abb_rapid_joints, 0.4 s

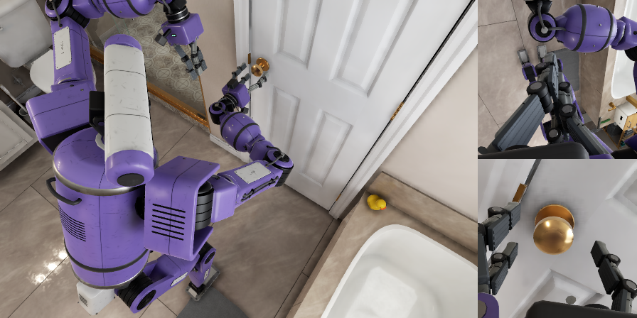R joints 76 28 -70 90 -38 -76 77, 735 61 949, 100 0 1, 0 -94 35, 98. L joints 113 81 -58 117 -57 88 -107, 463 100 1167, -8 -32 -94, 11 -94 31, 0. Torso joints 432. Camera -32 -449 1868, 38 31 -87, 59 -81 -3
T_ROB_R: MoveAbsJ [76.3,28.4,-69.8,89.8,-37.8,-76.1,76.6], vmax, fine, tool0;
T_ROB_R: g_MoveTo 97.9;
T_ROB_L: MoveAbsJ [113.3,80.9,-57.6,116.5,-57.5,88.1,-107.2], vmax, fine, tool0;
T_ROB_L: g_MoveTo 0.0;
Set_torso [431.5];

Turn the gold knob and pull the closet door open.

T_ROB_R: MoveAbsJ [78.3,27.4,-69.6,84.4,-36.7,-72.7,78.6], vmax, fine, tool0;
T_ROB_R: g_MoveTo 54.0;
T_ROB_L: g_MoveTo 0.1;
